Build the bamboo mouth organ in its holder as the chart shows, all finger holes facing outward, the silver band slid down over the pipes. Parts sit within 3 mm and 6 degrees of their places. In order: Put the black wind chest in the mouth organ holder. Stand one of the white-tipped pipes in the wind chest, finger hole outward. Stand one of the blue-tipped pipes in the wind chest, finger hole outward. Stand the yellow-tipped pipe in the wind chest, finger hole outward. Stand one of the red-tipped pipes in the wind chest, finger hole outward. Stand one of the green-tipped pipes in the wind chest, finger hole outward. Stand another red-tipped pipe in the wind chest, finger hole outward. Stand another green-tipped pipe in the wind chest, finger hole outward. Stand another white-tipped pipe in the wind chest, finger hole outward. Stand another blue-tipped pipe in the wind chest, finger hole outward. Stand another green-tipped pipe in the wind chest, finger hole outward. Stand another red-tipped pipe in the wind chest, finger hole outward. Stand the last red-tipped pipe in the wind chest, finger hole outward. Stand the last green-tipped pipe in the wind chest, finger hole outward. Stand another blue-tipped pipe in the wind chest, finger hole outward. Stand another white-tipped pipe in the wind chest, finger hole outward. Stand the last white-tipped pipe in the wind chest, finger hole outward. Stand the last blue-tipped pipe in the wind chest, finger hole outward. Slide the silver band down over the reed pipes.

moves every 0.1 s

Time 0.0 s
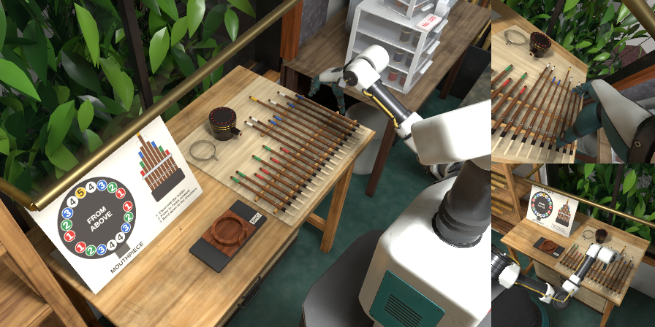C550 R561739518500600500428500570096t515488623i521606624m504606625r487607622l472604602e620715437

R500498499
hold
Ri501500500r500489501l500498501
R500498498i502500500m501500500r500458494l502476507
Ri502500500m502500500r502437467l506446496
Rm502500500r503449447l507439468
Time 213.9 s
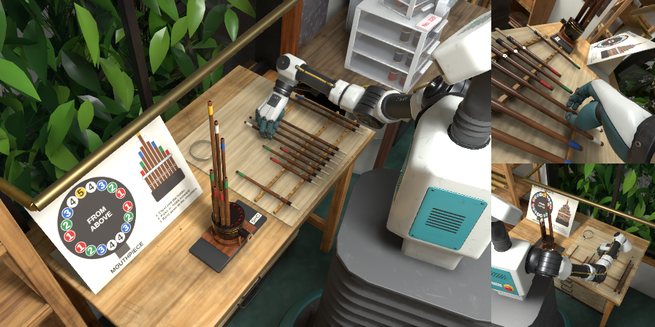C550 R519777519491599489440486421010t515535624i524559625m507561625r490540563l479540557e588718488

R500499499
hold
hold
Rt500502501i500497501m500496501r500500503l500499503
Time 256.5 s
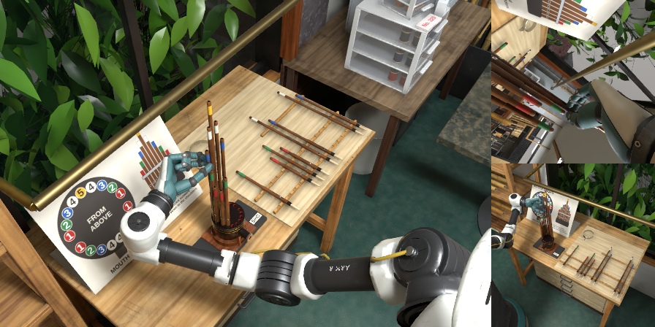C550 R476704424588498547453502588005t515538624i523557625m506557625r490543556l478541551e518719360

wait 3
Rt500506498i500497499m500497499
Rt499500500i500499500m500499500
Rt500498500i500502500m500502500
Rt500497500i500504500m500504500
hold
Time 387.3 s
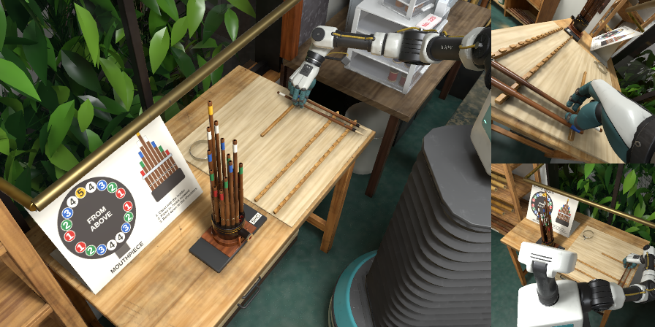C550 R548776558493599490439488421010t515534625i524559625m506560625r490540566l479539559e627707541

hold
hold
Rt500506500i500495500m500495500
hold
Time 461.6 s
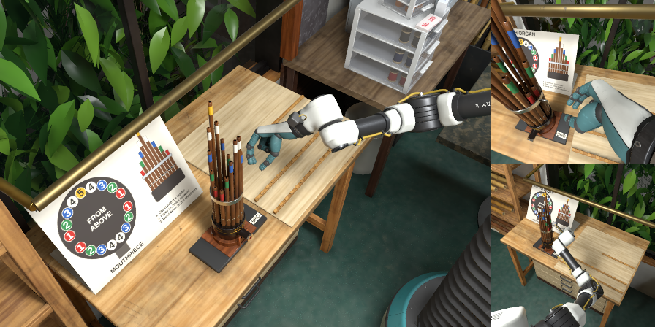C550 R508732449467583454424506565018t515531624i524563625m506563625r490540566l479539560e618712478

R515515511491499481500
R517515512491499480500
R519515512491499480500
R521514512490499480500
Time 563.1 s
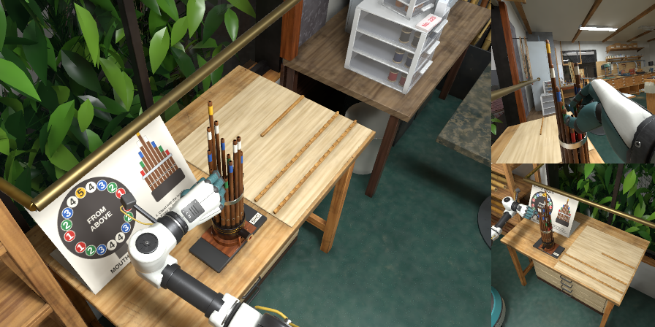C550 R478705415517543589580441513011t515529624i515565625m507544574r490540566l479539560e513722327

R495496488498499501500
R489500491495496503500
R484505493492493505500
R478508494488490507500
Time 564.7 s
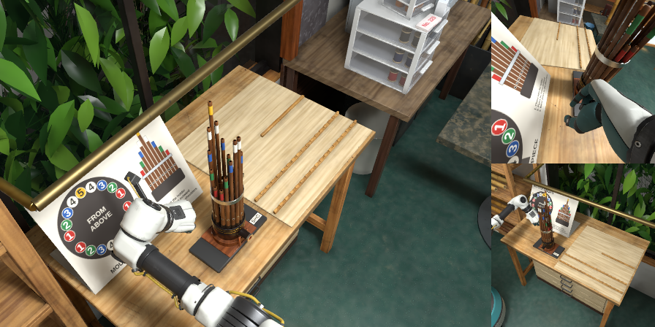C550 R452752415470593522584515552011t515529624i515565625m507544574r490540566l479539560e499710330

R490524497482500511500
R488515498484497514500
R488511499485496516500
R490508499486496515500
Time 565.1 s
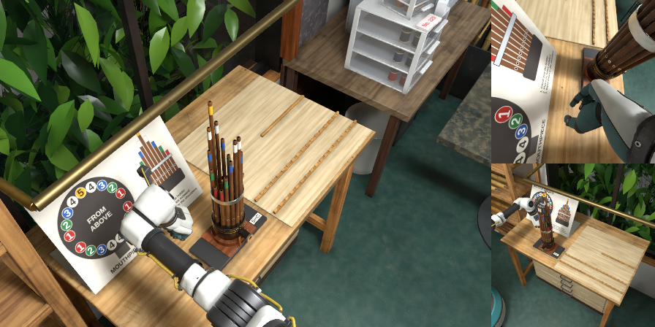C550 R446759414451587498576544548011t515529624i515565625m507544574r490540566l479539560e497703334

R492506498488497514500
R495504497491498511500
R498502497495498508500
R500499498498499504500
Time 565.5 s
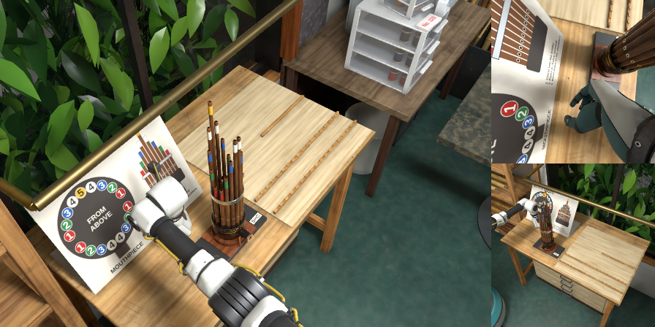C550 R443761413439578487567559544011t515529624i515565625m507544574r490540566l479539560e498699338

hold
hold
hold
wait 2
R502497497
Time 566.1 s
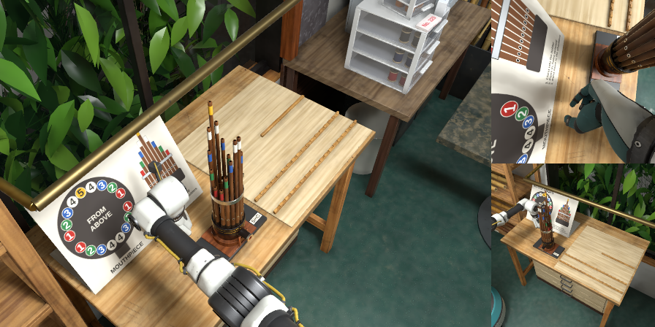C550 R443761413439578487567560544011t515529624i515565625m507544574r490540566l479539560e498698338

hold
hold
R502498497
hold
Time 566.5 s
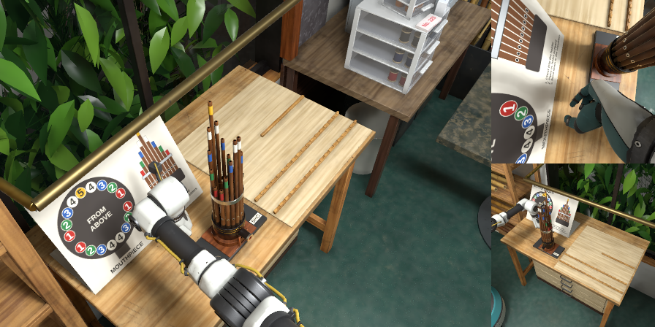C550 R443761413439578487567559544011t515529624i515565625m507544574r490540566l479539560e499700338

hold
R503485499502499496500t500501500i500499500
R505472498505499492500
R508456495509499488500
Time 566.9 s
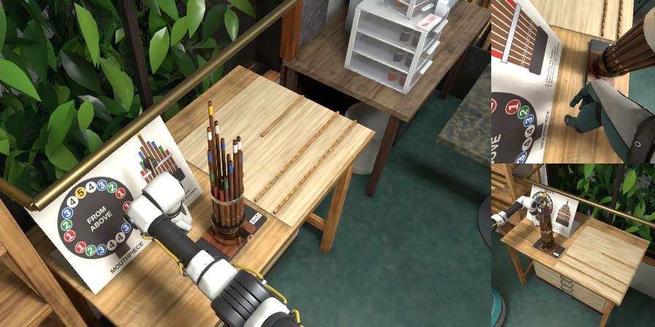C550 R445754413446583490571552547009t515530624i515564625m507544574r490540566l479539560e499700338

R512447492511499485500
R514439490513499485500
R516436489514499486500
R517435490516497489500
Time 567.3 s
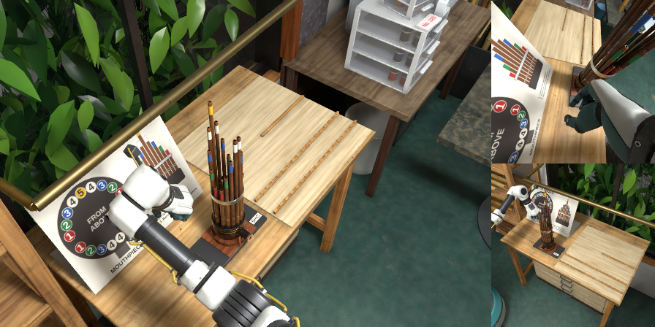C550 R451729410464593507578526556009t515530624i515564625m507544574r490540566l479539560e500705335

R516439491517495492500
R518448491519494495500
R519457490521495496500
R521468490522499496500
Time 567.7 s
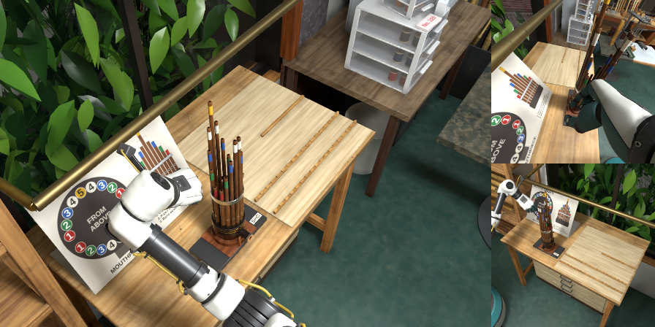C550 R459709408469590531575503566009t515530624i515564625m507544574r490540566l479539560e504711333

R519477491522503496500
R514485495522507497500
R507489499522509497500
R504491504521510497500
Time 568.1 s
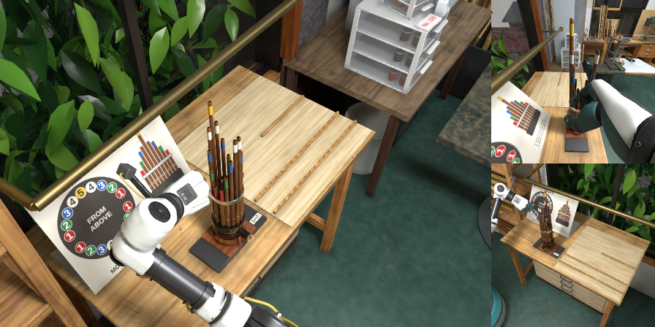C550 R464703408478577560581480555009t515530624i515564625m507544574r490540566l479539560e508718329

R502492506520511496500
R502492507520511496500
R501493506520511496500
R503494505520512495500
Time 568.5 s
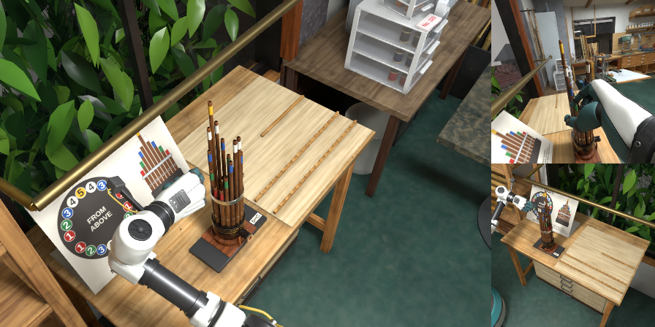C550 R466700412494557582587462533009t515530624i515564625m507544574r490540566l479539560e506719325

R504495503519512494500
R506495501519511493500
R508495499519511493500
R512495499518511493500
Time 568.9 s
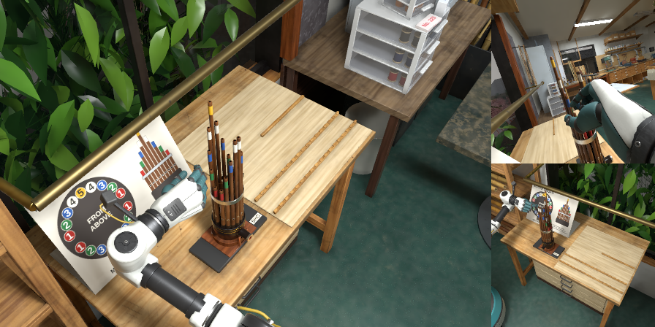C550 R469697413513532594585448505009t515530624i515564625m507544574r490540566l479539560e504719325

R514494499518511493500
R514493499517510493500
R513493500514509493500
R511495506509506496500
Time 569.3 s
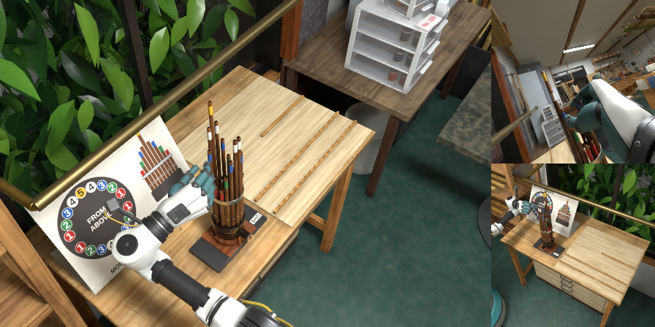C550 R475695414529509595579441481009t515530624i515564625m507544574r490540566l479539560e505717328

R509498511
R506498509
R503498504
R501498501
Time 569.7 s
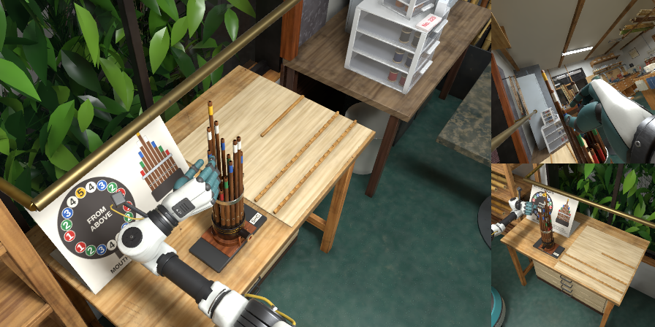C550 R477695418530507595579442480009t515530624i515564625m507544574r490540566l479539560e506715330

hold
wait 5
R500498499
hold
hold
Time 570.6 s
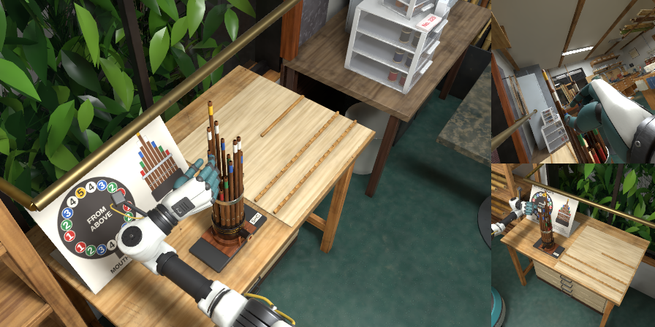C550 R477695418530507595579442480009t515530624i515564625m507544574r490540566l479539560e505714331

hold
R502499502500500499500
R503499505
R504499507
R503499507
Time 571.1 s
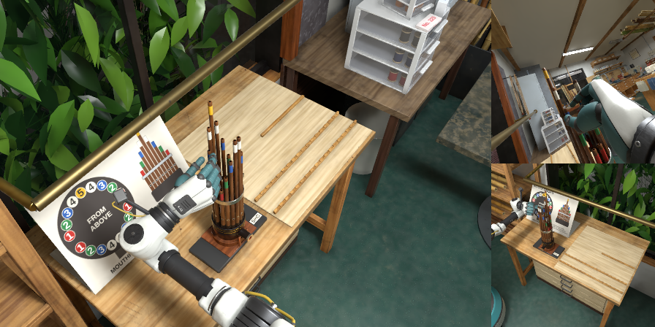C550 R478695420530507595578441480009t515530624i515564625m507544574r490540566l479539560e505714332

R503498506
R503498505
R502498503
hold
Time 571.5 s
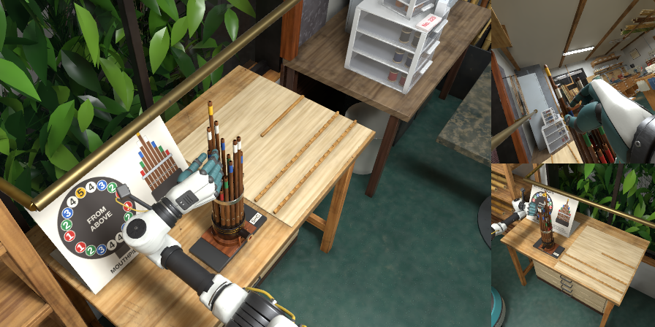C550 R478695423530507595578441480009t515530624i515564625m507544574r490540566l479539560e505712333

R501498499
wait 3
Rt500505500i501495500
hold
Ri500495500
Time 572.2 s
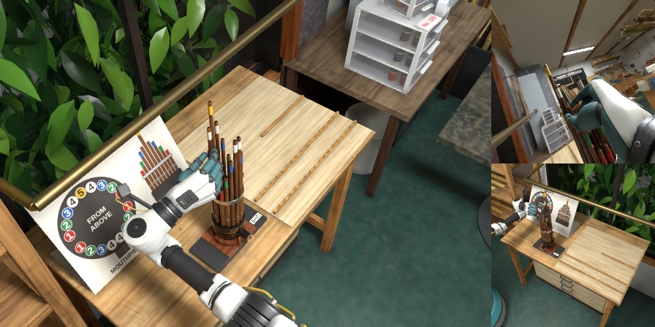C550 R478695424530507595578441480005t515533624i516561626m507544574r490540566l479539560e505712333

Rt500501500i500499500
Rt500502499i500497499m500500499r500500499l500500499
Rt500503499i501496499m500500498l500500498
Rr500500498
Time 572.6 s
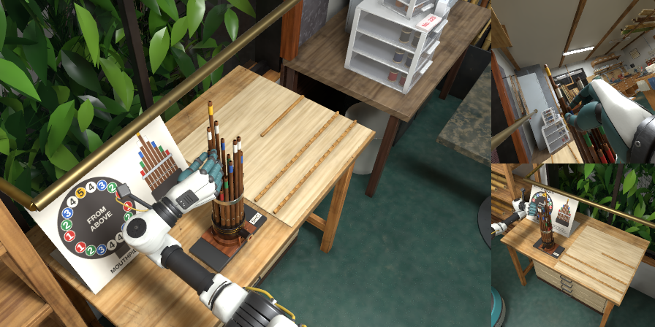C550 R478695424530507595578441480004t516533624i516560626m507544574r490540565l479539559e505712333

Ri500497499m500500498
hold
Rl500500499
hold
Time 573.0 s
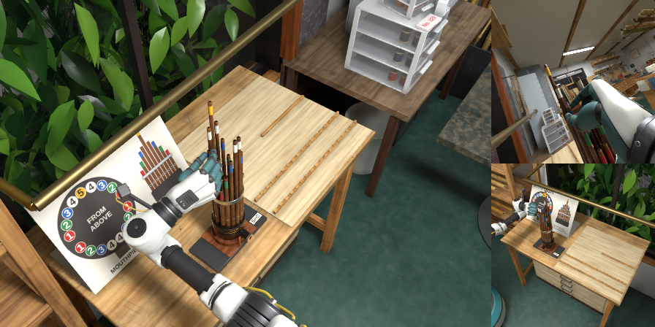C550 R478695424530507595578441480004t516533624i516559625m507544572r490540564l479539558e505712333

hold
R501497498
hold
R501497498500497500500
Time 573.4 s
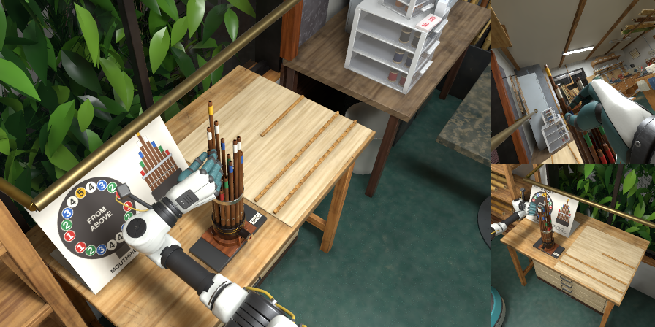C550 R478695423529507595578441480004t516533624i516559625m507544572r490540564l479539557e505712333

R502497498500495500500
R502497498501495500500
R502497498501496500500
hold
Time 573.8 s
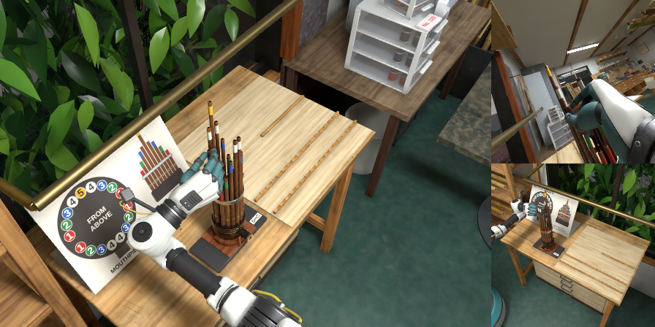C550 R479695423523507597580441486004t516533624i516559625m507544572r490540564l479539557e509715332

hold
hold
R501499499
hold
hold
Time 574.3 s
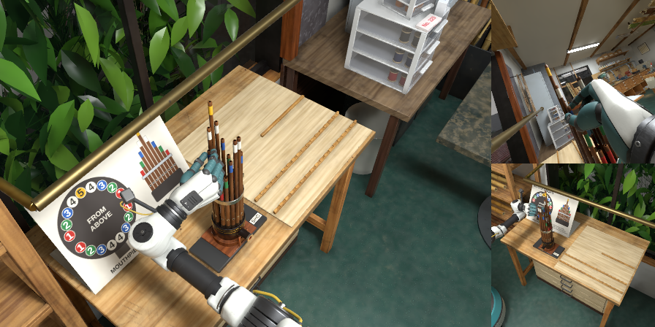C550 R479695424523507597579441485004t516533624i516559625m507544572r490540564l479539557e509716332

Rt498503500
hold
hold
Rt499502499i500498500
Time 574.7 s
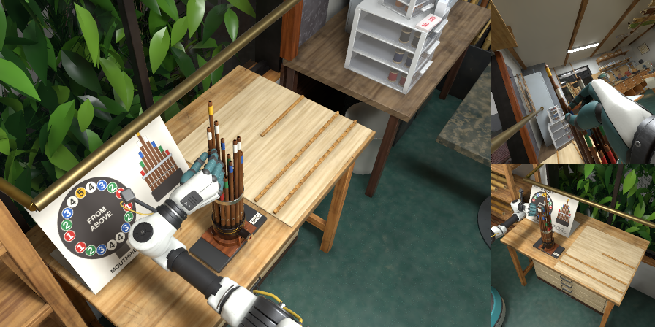C550 R479695424523507597579441485004t515533625i516559625m507544572r490540564l479539557e509716332

Rt500501500i500499500
Rt500499500i500501500
Rt500496500i500503500
Rt500495500i500504500
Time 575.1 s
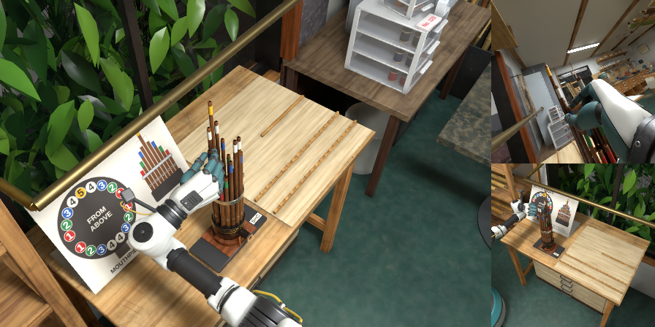C550 R479695424523507597579441485006t515532625i516561626m507544572r490540564l479539557e509716332

hold
Rt500498500m500500501r500500501l500500501
Rt500500499m500500502r500500502l500500502
hold
Rt500501500
Rt500501500
hold
Rm499500501
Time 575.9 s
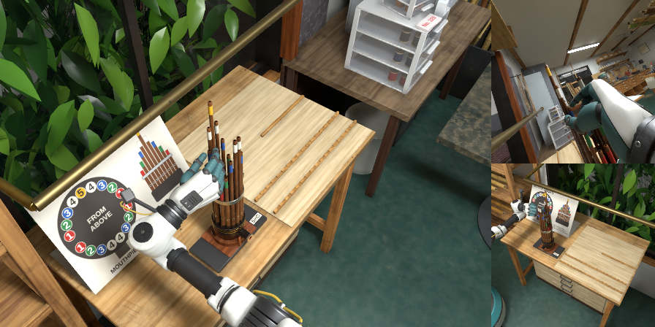C550 R479695424523507597579441485010t515529624i516564626m506544574r490540566l479539559e509716332

hold
hold
R499498494t500497500i500503500
R498498489
R498497485t500498500
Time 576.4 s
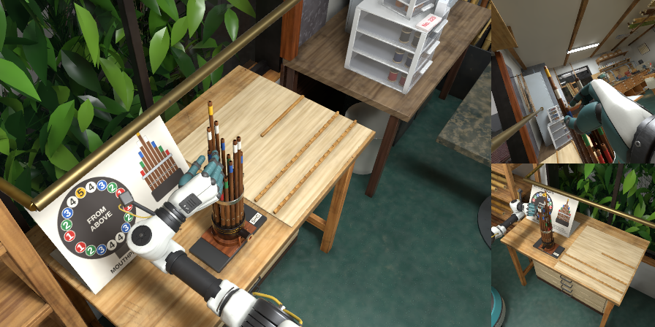C550 R478695421523507597579441485013t515527624i516566626m506544574r490540566l479539559e509716332

R497496483500500499500i499501500
R495494485502501496500
R494491489506502493500
R493487493509503489500
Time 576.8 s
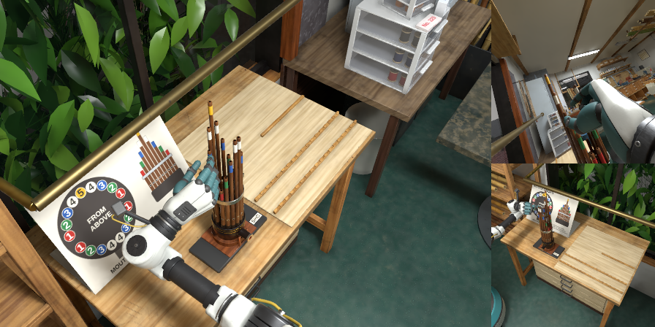C550 R476693416525500597575436481013t515527624i515566626m506544574r490540566l479539559e509718330

R493486496510503486500
R498484500510503485500
R504484503510503486500
R507485504509503487500
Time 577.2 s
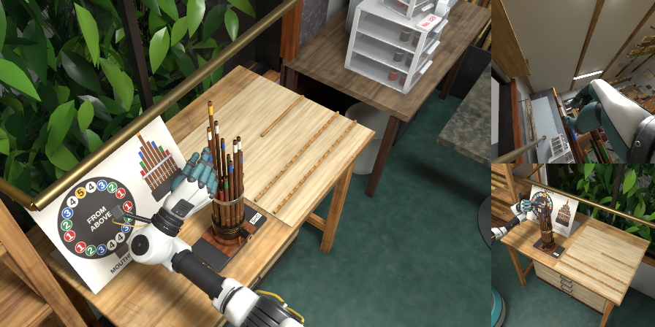C550 R475686417528481594559426468013t515527624i515566626m506544574r490540566l479539559e511716333

R507487506508503489500
R506490508505502493500
R505493510
R503495507
